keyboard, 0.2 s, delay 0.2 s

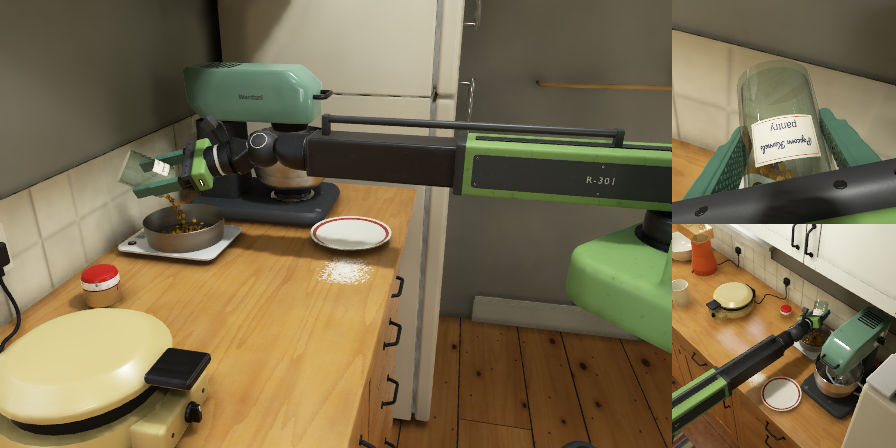R -394 345 1043, -97 24 1, -8 -39 92, 69. Camera 1417, 0 39 92, 100 1 0

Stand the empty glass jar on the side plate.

> d1 r1 x10
